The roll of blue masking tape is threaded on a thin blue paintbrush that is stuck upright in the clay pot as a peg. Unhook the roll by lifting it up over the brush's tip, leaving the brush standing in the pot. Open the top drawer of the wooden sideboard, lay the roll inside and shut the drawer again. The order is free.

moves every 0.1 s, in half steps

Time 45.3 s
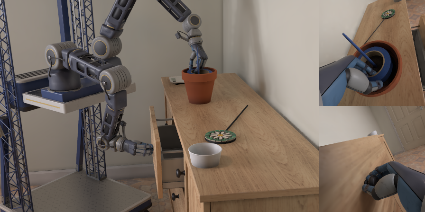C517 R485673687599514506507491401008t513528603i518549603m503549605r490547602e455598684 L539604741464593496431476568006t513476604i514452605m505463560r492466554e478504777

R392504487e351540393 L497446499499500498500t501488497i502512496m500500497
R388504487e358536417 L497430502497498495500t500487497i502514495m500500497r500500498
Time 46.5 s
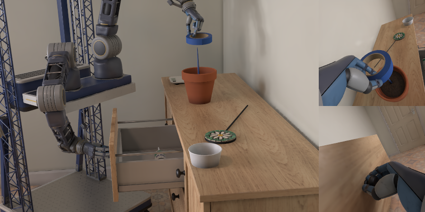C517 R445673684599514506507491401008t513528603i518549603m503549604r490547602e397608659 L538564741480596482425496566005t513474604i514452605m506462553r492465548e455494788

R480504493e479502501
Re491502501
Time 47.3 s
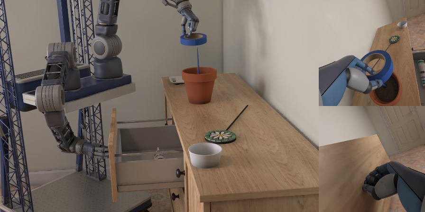C517 R445673684599514506507491401008t513528603i518549603m503549604r490547602e395608659 L530564734479596483429497570005t513474604i514452605m506462552r491464547e452493789

L421508433497520499500
L420522431498520501500
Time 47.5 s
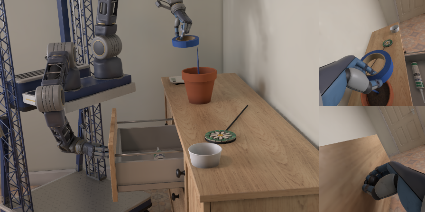C517 R445673684599514506507491401008t513528603i518549603m503549604r490547602e395608659 L522566727478596483435498576005t513474604i514452605m506462552r491464547e449492789

L422536435498520501500
L424544438497520499500
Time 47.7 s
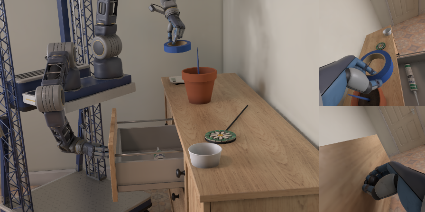C517 R445673684599514506507491401008t513528603i518549603m503549604r490547602e395608659 L513570720476596485440498580005t513474604i514452605m506462552r491464547e448492789

L428550440497520499500
L429556439497520499500
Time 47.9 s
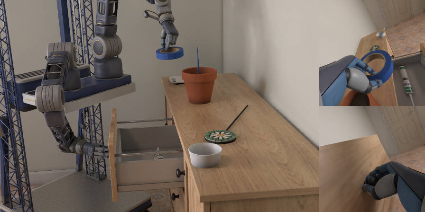C517 R445673684599514506507491401008t513528603i518549603m503549604r490547602e395608659 L506576713475596486446499584005t513474604i514452605m506462552r491464547e449493787

L430560441498520501500
L432562445498520501500
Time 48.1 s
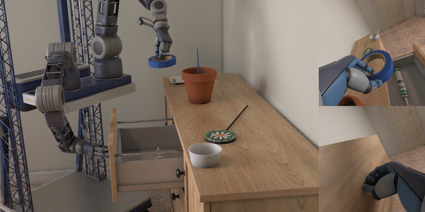C517 R445673684599514506507491401008t513528603i518549603m503549604r490547602e395608659 L499583707474596487453499588005t513474604i514452605m506462552r491464547e451493784

L435564445496520500500
L439570448496520500500
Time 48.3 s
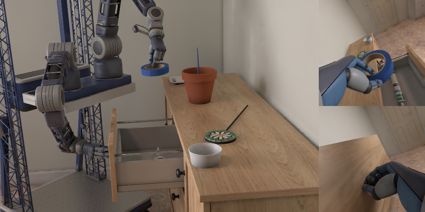C517 R445673684599514506507491401008t513528603i518549603m503549604r490547602e395608659 L492590701473595488460500591005t513474604i514452605m506462552r491464547e454495780

L444576452497520499500
L449582456497520499500e545528439
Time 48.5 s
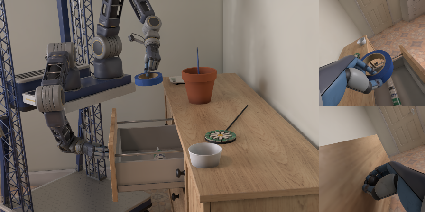C517 R445673684599514506507491401008t513528603i518549603m503549604r490547602e395608659 L486599696472595489466501594005t513474604i514452605m506462552r491464547e458497774

L454588462497520499500
L460592468497520499500
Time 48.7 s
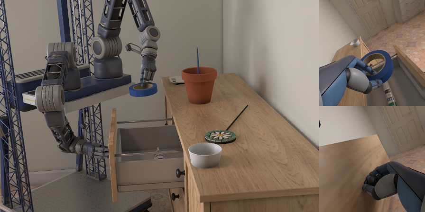C517 R445673684599514506507491401008t513528603i518549603m503549604r490547602e395608659 L482608692471595491473501596005t513474604i514452605m506462552r491464547e463500767

L468596473497520499500
L472598477496518500500
